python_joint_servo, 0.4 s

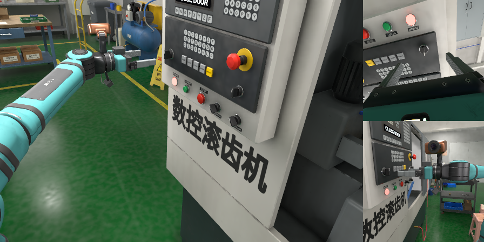R joints -56 -12 97 -86 52 84, 545 404 1320, 100 8 -1, -8 100 0, 110. Camera 183 -511 1606, 44 76 -48, 88 -48 5
arm.servo_j([-0.978, -0.206, 1.691, -1.495, 0.905, 1.458])
arm.gripper.move(0.110)

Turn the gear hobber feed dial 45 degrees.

finish()
